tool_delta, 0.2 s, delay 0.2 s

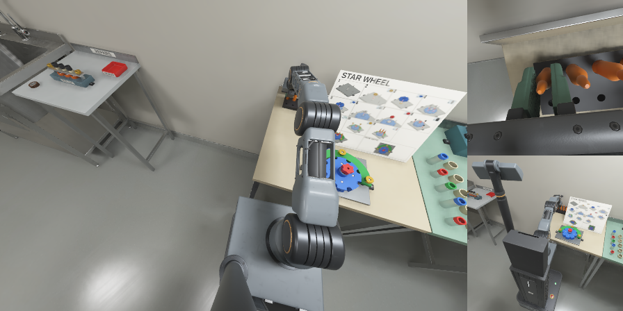R 305 579 724, 16 87 47, 95 0 -31, 17. Base. Head 12 60. Camera 638, 0 87 50, 100 0 0

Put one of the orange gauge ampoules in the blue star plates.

R512502475500500499494 B500500500
